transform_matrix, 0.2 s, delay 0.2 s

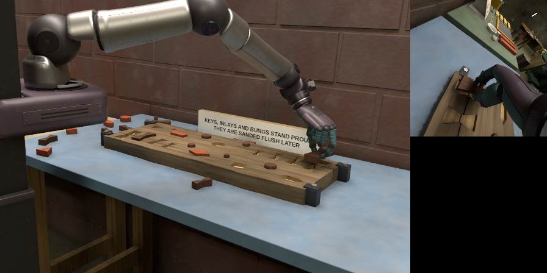R 660 -348 82, 2 -2 -100, 8 -100 2, 13, tips 14 34 124, 24 61 125, 6 62 125, -10 43 56, -22 42 51. Base. Camera -400 -976 444, 67 69 -27, 72 -69 3
matrix: 0.997 0.076 0.017 0.660 0.076 -0.997 -0.020 -0.348 0.016 0.021 -1.000 0.082; gripper: 0.013; thumb: 0.014 0.034 0.124; index: 0.024 0.061 0.125; middle: 0.006 0.062 0.125; ring: -0.010 0.043 0.056; little: -0.022 0.042 0.051
base: 0.000 0.000 0.000

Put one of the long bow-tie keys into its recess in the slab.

matrix: 0.997 0.077 -0.009 0.660 0.076 -0.996 -0.036 -0.347 -0.011 0.035 -0.999 0.060; gripper: 0.000; thumb: 0.017 0.062 0.111; index: 0.022 0.048 0.120; middle: 0.005 0.047 0.118; ring: -0.011 0.043 0.056; little: -0.022 0.041 0.051
